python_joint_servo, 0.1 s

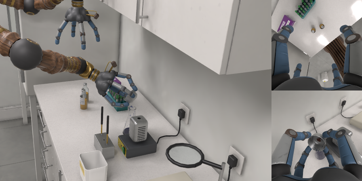R joints 52 73 -116 98 1 -76 -108, 844 -404 209, 76 -46 -45, -62 -32 -72, 61, tips 0 -40 179, 41 0 179, 0 41 179, -40 0 178. L joints 15 67 -63 92 65 -116 156, 692 -22 380, 0 0 -100, 0 -100 0, 195, tips 0 110 179, 110 0 179, 0 -110 179, -110 0 179. Torso joints 591. Camera 278 -1676 904, 38 82 -43, 92 -40 6
right.servo_j([0.910, 1.277, -2.029, 1.703, 0.024, -1.322, -1.882])
right.gripper.move(0.061)
right.move_thumb(0.000, -0.040, 0.179)
right.move_index(0.041, 0.000, 0.179)
right.move_middle(0.000, 0.041, 0.179)
right.move_ring(-0.040, 0.000, 0.178)
left.servo_j([0.254, 1.171, -1.095, 1.603, 1.138, -2.019, 2.721])
left.gripper.move(0.195)
left.move_thumb(0.000, 0.110, 0.179)
left.move_index(0.110, 0.000, 0.179)
left.move_middle(0.000, -0.110, 0.179)
left.move_ring(-0.110, 0.000, 0.179)
torso.move(0.591)

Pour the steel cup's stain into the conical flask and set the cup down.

right.servo_j([0.942, 1.299, -1.977, 1.773, 0.192, -1.301, -1.936])
right.gripper.move(0.046)
right.move_thumb(0.000, -0.037, 0.178)
right.move_index(0.035, 0.002, 0.177)
right.move_middle(0.002, 0.034, 0.177)
right.move_ring(-0.037, 0.000, 0.177)
